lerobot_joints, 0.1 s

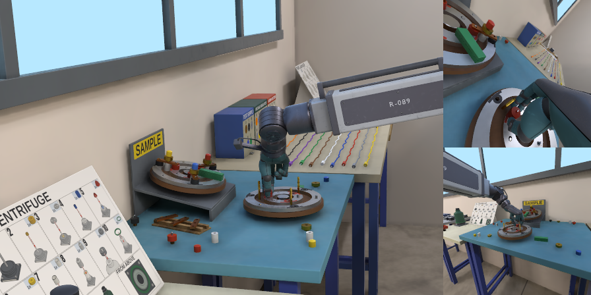R joints -2 79 21 -38 -75 91, 579 -87 905, 2 0 -100, 18 -98 0, 19, tips 15 31 121, 24 65 123, 7 65 123, -8 28 65, -17 31 56. Torso joints 700. Base. Camera 248 1480 1369, 27 -94 -21, -96 -27 -4
{"j1.pos": -2.2, "j2.pos": 79.0, "j3.pos": 20.5, "j4.pos": -38.0, "j5.pos": -75.4, "j6.pos": 91.3, "grip.pos": 20, "thumb_x.pos": 15.4, "thumb_y.pos": 31.1, "thumb_z.pos": 120.9, "index_x.pos": 23.7, "index_y.pos": 65.0, "index_z.pos": 123.0, "middle_x.pos": 6.6, "middle_y.pos": 65.3, "middle_z.pos": 122.6, "ring_x.pos": -7.6, "ring_y.pos": 28.1, "ring_z.pos": 64.7, "little_x.pos": -16.6, "little_y.pos": 30.5, "little_z.pos": 56.3, "t1.pos": 700.3, "forward.pos": 0.0, "left.pos": 0.0, "turn_left.pos": 0.0}

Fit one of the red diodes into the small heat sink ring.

{"j1.pos": -2.2, "j2.pos": 79.5, "j3.pos": 21.4, "j4.pos": -37.8, "j5.pos": -76.2, "j6.pos": 90.6, "grip.pos": 26, "thumb_x.pos": 15.4, "thumb_y.pos": 28.4, "thumb_z.pos": 121.0, "index_x.pos": 23.8, "index_y.pos": 67.5, "index_z.pos": 122.9, "middle_x.pos": 6.6, "middle_y.pos": 67.9, "middle_z.pos": 122.7, "ring_x.pos": -7.5, "ring_y.pos": 28.2, "ring_z.pos": 63.7, "little_x.pos": -15.9, "little_y.pos": 30.5, "little_z.pos": 56.8, "t1.pos": 700.4, "forward.pos": 0.0, "left.pos": 0.0, "turn_left.pos": 0.0}
